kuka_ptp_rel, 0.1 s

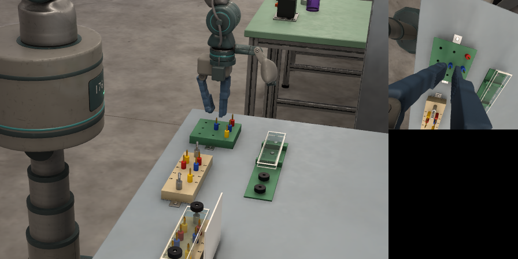R joints 10 43 115 0 21 89, 510 -85 77, 1 0 -100, 99 -15 1, 15. Torso joints 313. Camera 601 -1638 752, -9 90 -43, 99 11 3

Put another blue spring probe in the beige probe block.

PTP_REL {A1 -0.08, A2 1.22, A3 -0.30, A4 -0.03, A5 -0.91, A6 0.11}
